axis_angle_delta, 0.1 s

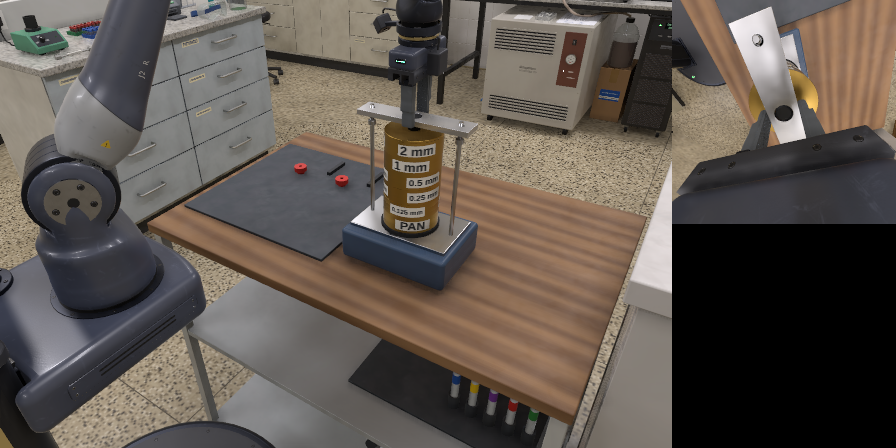R 531 -265 296, 2 1 -100, 100 1 2, 41. Base. Camera -217 -654 628, 66 51 -55, 58 -81 -4

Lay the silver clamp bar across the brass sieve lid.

position: 0.0 -0.1 -0.5; gripper: 3.2
base: 0.0 0.0 0.0
